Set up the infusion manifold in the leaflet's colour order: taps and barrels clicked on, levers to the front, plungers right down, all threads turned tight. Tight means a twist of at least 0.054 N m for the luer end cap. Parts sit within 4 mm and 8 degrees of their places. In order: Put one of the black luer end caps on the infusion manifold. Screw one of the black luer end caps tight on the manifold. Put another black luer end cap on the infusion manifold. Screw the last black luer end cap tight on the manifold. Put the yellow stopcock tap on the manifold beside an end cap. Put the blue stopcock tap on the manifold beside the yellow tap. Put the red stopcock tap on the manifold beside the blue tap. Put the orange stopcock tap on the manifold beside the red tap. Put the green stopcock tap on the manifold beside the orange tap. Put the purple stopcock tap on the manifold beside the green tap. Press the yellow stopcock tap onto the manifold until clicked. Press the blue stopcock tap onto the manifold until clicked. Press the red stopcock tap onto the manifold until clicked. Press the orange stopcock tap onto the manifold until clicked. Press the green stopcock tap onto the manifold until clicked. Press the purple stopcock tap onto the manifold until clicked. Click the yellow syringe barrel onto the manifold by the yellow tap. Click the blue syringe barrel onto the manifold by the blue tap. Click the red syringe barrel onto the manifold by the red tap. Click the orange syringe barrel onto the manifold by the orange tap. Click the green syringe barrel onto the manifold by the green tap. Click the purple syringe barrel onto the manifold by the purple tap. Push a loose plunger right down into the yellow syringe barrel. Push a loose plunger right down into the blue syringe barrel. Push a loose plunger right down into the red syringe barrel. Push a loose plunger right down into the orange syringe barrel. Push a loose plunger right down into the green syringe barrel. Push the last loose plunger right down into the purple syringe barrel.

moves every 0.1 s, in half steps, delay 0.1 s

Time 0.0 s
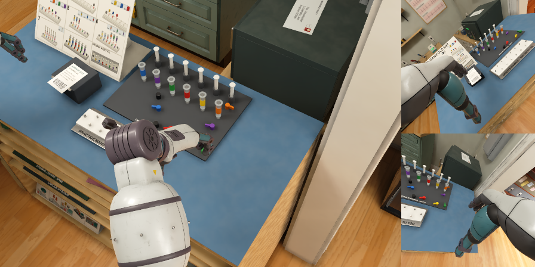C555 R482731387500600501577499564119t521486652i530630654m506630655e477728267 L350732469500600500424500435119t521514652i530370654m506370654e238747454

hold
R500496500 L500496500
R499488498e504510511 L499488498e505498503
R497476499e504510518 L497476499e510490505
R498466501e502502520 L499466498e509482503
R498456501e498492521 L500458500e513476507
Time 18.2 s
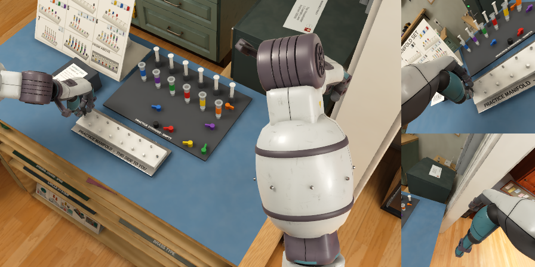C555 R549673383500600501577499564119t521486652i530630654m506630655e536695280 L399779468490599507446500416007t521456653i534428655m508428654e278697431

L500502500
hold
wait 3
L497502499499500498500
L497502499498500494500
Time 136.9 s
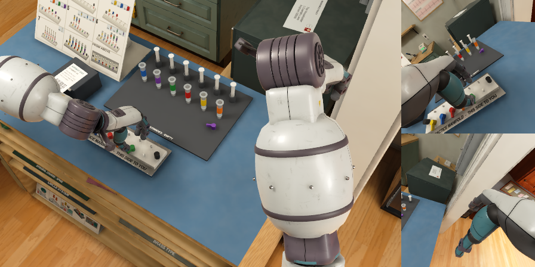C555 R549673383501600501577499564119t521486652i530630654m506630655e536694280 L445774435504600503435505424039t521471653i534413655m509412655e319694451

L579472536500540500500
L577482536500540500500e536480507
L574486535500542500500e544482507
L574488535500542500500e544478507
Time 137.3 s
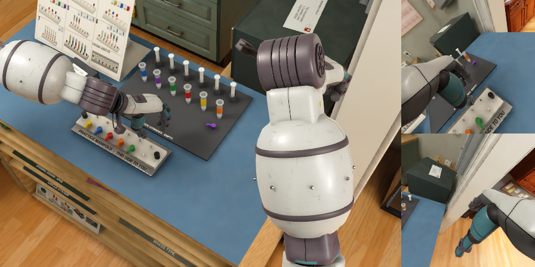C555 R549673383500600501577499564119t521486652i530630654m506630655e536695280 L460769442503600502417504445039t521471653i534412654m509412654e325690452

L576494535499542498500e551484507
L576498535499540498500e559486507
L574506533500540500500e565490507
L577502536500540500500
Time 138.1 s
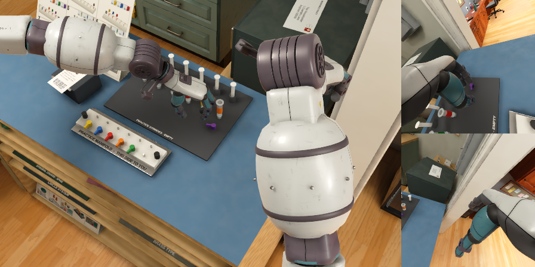C555 R549673383500600501577499564119t521486652i530630654m506630655e536695280 L491769455503600499400503499039t521471653i534412654m509412654e351687455

L554534525502530499500e565542498
L539540517501520497500e547538498
L517546507499510498500e523536499
L503536503e513520500
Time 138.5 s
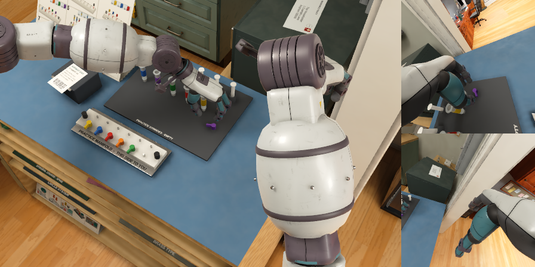C555 R549673383500600501577499564119t521486652i530630654m506630655e536695280 L501777460503600499402503518039t521471653i534412654m509412654e365696455

L498528501e506510500
L500516500e502506499
L499512498e500506500
Le498506501
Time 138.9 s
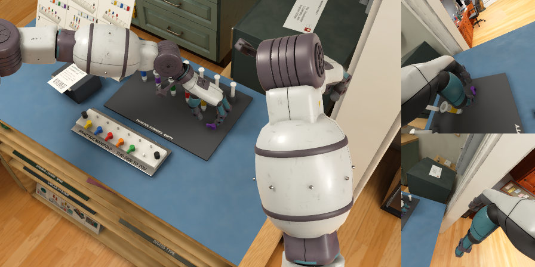C555 R549673383500600501577499564119t521486652i530630654m506630655e536695280 L501781460504600499402504518039t521471653i534412654m509412654e366699454

hold
hold
hold
L500500500
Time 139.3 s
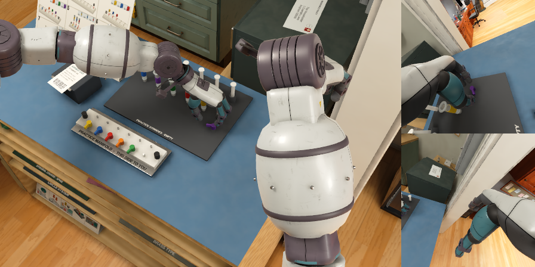C555 R549673383500600501577499564119t521486652i530630654m506630655e536695280 L501782460504600499402504518039t521471653i534412654m509412654e366699454

hold
L504508499
L507516496501502502500
L507526496
L507532496502502499500
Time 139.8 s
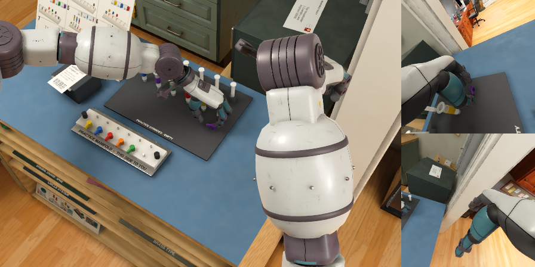C555 R549673383500600501577499564119t521486652i530630654m506630655e536695280 L501784459503600499402503519039t521471653i534412654m509412654e367700454

L504530499
L502522499500502500500
L500508500
hold
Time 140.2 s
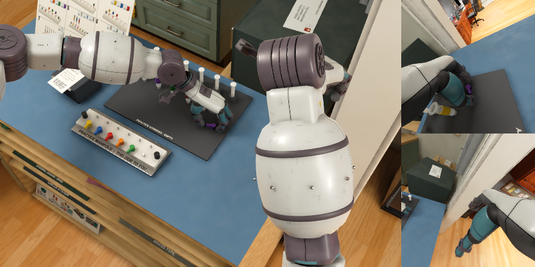C555 R549673383500600501577499564119t521486652i530630654m506630655e536695280 L502789459503600500402503520039t521471653i534412654m509412654e369703454

L499502498
Lt500497500i500501500m500501500
Lt501494500i500505500m500504500
hold
Lt501494500i500505500m500504500
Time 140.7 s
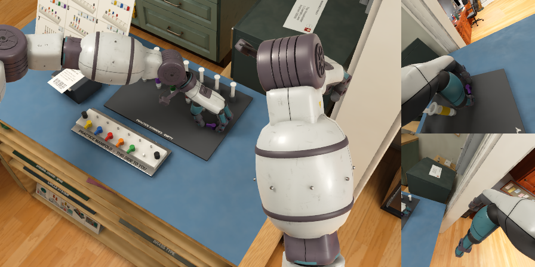C555 R549673383500600501577499564119t521486652i530630654m506630655e536695280 L502789459503600500402503520037t521470654i534414654m509413654e369704454

Lt500494499i500505500m500504500
Li500505500m500504500
Lt500495500i500505500m500504500
Lt500501500i500505500m500505500
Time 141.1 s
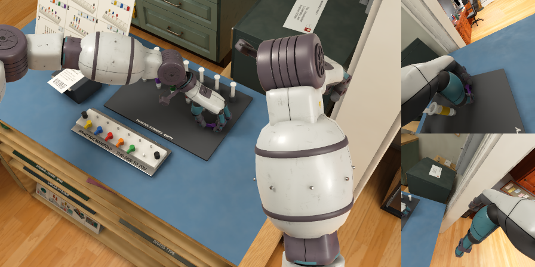C555 R549673383500600501577499564119t521486652i530630654m506630655e536695280 L502789459503600500402503520025t521465653i534420655m509419654e369704454

Lt500499500i499501500m501500500
Lt501495498i499501499m500501499
Lt501491498i499502499m500502499
Lt501490498i499503499m500503499
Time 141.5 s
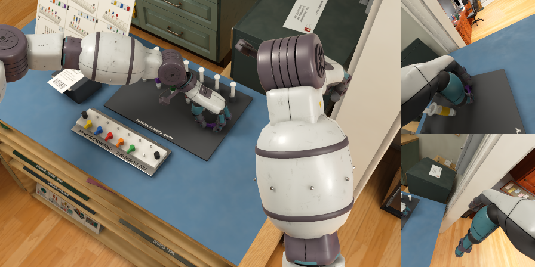C555 R549673383500600501577499564119t521486652i530630654m506630655e536695280 L502789459503600500402503520023t521465653i534422655m509420654e369704454

Li499504499m500504499
Li499505499m500505498
hold
hold
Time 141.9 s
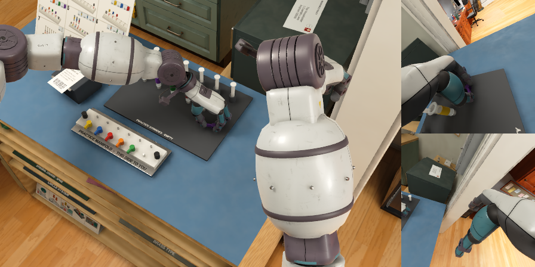C555 R549673383500600501577499564119t521486652i530630654m506630655e536695280 L502789459503600500402503520022t522463653i533422655m509420654e369704454

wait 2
L500500500
L500490500
L497476499500498500500e496480501
L487456492500490500500e478458503
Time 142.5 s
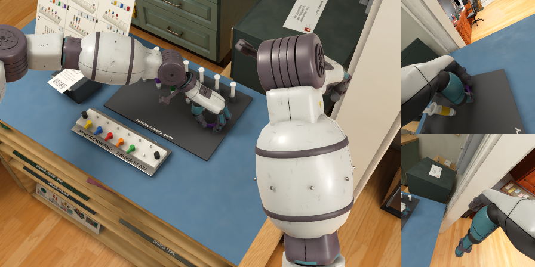C555 R549673383500600501577499564119t521486652i530630654m506630655e536695280 L502789459503600500402503520022t522463653i533422655m509421654e369703454

L472444484500482500500e461442504
L455446472500472500500
L445456467500466500500
L440470462500462500500
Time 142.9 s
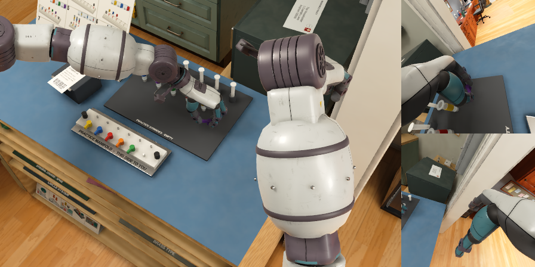C555 R549673383500600501577499564119t521486652i530630654m506630655e536695280 L497779456503600500400503509022t522463653i533422655m509421654e362693455

L438478463498460501500
L440486462499460503500
L440488464499460503500e447488498
L440490462501460502500e455498497
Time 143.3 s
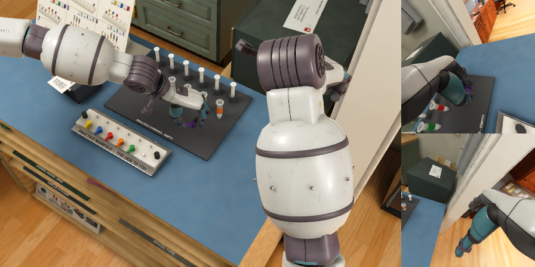C555 R549673383500600501577499564119t521486652i530630654m506630655e536695280 L485774448503600501402503481022t521463653i533423655m509421654e349685454

L440492462500460500500e455502497
L440496462500460500500
L440500464500460500500
L440502462501460502500t500491498i500504499m500504499
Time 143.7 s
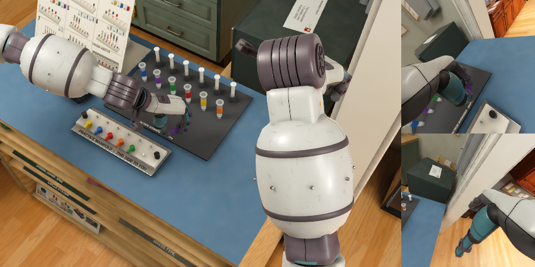C555 R549673383500600501577499564119t521486652i530630654m506630655e536695280 L473773441503600502411504455022t521463653i533423655m509421654e340686454

L440506462501460502500e483506499
L442506462501462502500e487504500
L442508464501462502500e492508501
L445514465499464503500e503506501
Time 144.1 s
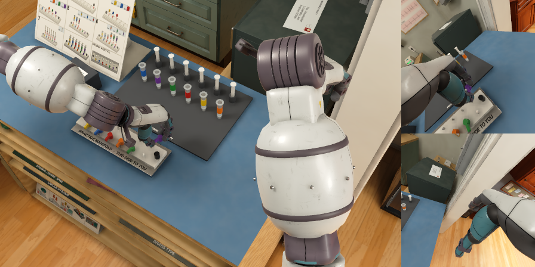C555 R549673383500600501577499564119t521486652i530630654m506630655e536695280 L460773434503600503427504432021t521463653i534423655m509420654e335688454

L450520470499468503500
L464526478499476503500
L479520488501484502500
L489524493
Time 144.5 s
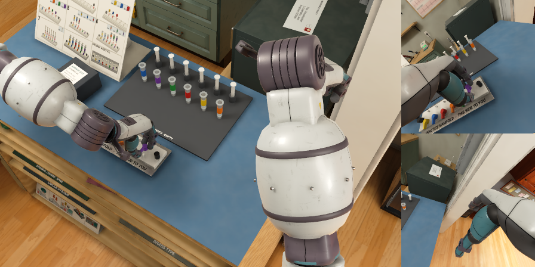C555 R549673383500600501577499564119t521486652i530630654m506630655e536695280 L451776428503600503443504418021t521463653i534423655m509420654e334690454

L495520497
L500512500
L500508500
hold
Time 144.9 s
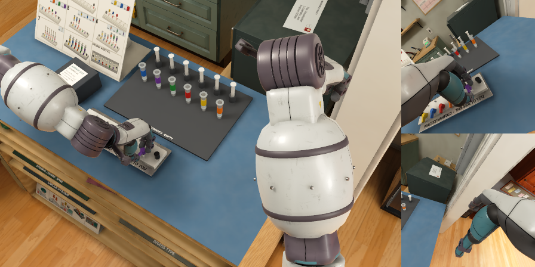C555 R549673383500600501577499564119t521486652i530630654m506630655e536695280 L449780427502600503446504416021t521463653i534423655m509420654e336692454

hold
hold
L500504500501500497500
L499508498503500495500
L499514498
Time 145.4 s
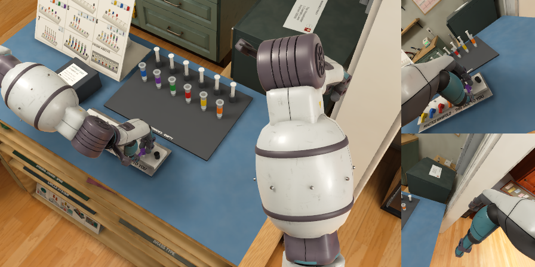C555 R549673383500600501577499564119t521486652i530630654m506630655e536695280 L449780427502600503446504416021t521463653i534423655m509420654e336692454

L500516500
L500516500
L500516500
L500510500
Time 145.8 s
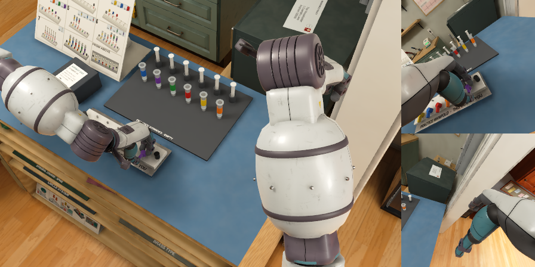C555 R549673383500600501577499564119t521486652i530630654m506630655e536695280 L449783426504600504446506416021t521463653i534423655m509420654e336694454

hold
hold
L501502502
hold
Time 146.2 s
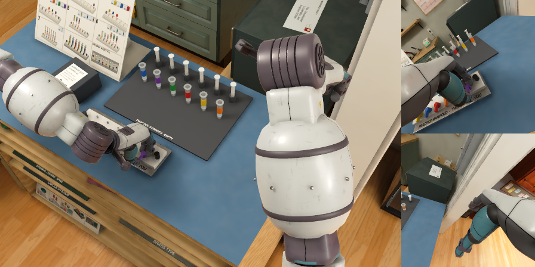C555 R549673383500600501577499564119t521486652i530630654m506630655e536695280 L449784426504600504446506416021t521463653i534423655m509420654e336695454

Lt501496499i500502499m500502499
Lt500499500i500499500m500500501
Lt500501500m500499500
Lm500499500
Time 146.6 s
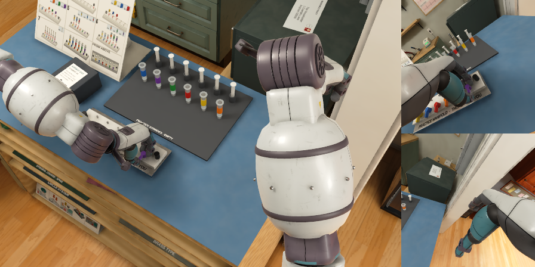C555 R549673383500600501577499564119t521486652i530630654m506630655e536695280 L449784426504600504446506416022t521464653i535423654m509420654e336695454

Lt500501500i500499500m500499500
Lt500501500i500498500m500498500
Lt500505500i500494500m500494500
Lt500507500i499492500m500493500
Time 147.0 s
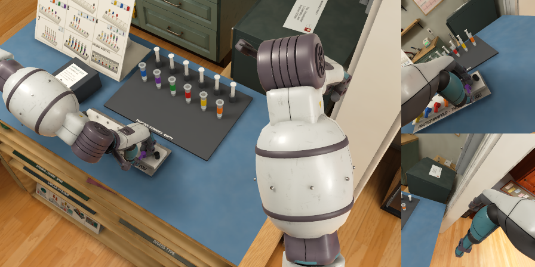C555 R549673383500600501577499564119t521486652i530630654m506630655e536695280 L449784427504600504446506416025t521465653i534421655m509419655e336695454

Lt500505500i499494500m500496500
Lt501502500
Lm500501500
hold
Lt500499500
hold
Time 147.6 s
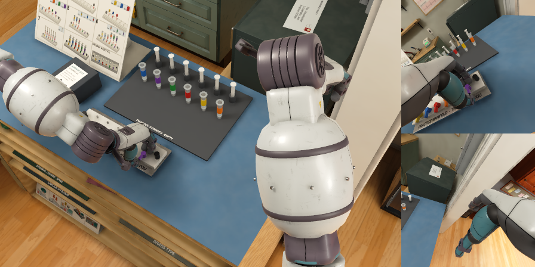C555 R549673383500600501577499564119t521486652i530630654m506630655e536695280 L449784427504600504446506416037t521471653i533414655m509414655e336695454

L500494500e502488499
L500484500
L500468500500504500500t500504500i500497500m500497500
L498458501501510502500t500507500i500493500m500493500
L497454503501520504500t500510500i500490500m500490500
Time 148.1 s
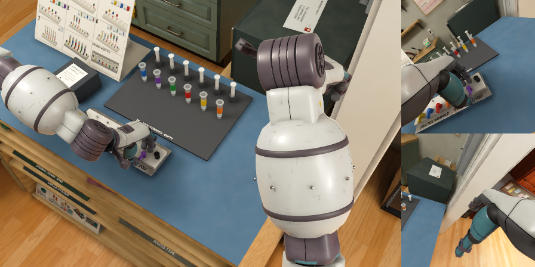C555 R549673383500600501577499564119t521486652i530630654m506630655e536695280 L449781427504600504445506417037t521471653i533413655m509413655e335693454

L497462503502528508500t500511500i500489500m500489500
L495472504503534510500t500512500i500489500m500489500
L495478504502538508500t500512500i500489500m500489500e459484490
L495482504502540508500t500512500i500489500m500489500
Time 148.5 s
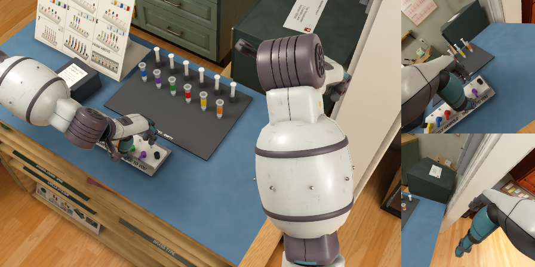C555 R549673383500600501577499564119t521486652i530630654m506630655e536695280 L448774427500600506431504428062t521483653i534400655m509400655e329690453

L493484504501538508500t500511500i500489500m500489500
L493490504501538510500t500511500i500489500m500489500
L496488508501538508500t500511500i500489500m500488500
L495490506499538509500t500512500i500489500m500488500
